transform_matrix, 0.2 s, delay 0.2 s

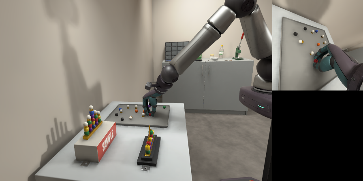R 597 -70 20, 0 0 -100, 60 -80 0, 10, tips 14 32 125, 24 57 125, 6 56 126, -10 40 66, -21 39 59. Base. Camera 691 768 365, -3 -96 -26, -100 5 -5
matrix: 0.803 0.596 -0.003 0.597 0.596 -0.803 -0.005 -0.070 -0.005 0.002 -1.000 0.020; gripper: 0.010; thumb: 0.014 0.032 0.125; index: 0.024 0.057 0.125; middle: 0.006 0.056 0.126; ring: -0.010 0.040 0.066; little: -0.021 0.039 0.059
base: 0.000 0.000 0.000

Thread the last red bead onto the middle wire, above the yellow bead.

matrix: 0.803 0.596 -0.003 0.597 0.596 -0.803 -0.005 -0.069 -0.005 0.002 -1.000 0.029; gripper: 0.000; thumb: 0.016 0.043 0.122; index: 0.023 0.050 0.124; middle: 0.006 0.054 0.123; ring: -0.010 0.040 0.062; little: -0.020 0.039 0.056
